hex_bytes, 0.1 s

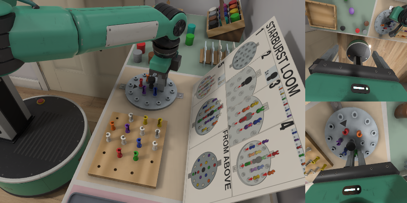R 48 465 505, 1 100 1, 38 -1 93, 11. L -46 183 740, 0 100 0, -22 0 -98, 110. Camera 1302, 3 73 68, 100 -4 0

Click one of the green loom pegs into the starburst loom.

800800800800800800FFE8047FE802800800800000
